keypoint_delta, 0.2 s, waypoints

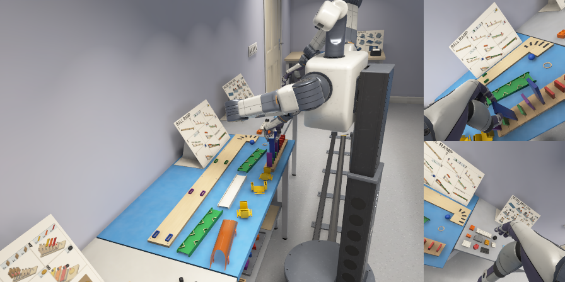R 441 509 1810, 0 100 0, -81 0 58, 96, tips 15 -12 123, 21 106 124, 4 106 125, -13 107 122, -28 104 102. L 256 695 1461, 0 100 0, 92 0 -40, 12, tips 15 -28 124, 16 -68 125, 6 -44 73, -10 -40 65, -21 -39 59. Base. Camera 842, -4 42 91, 100 9 0

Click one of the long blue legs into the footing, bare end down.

R500500500 L500500500489500505512500496t501486496i502513496m500500497r500500497l501500498 B500500500
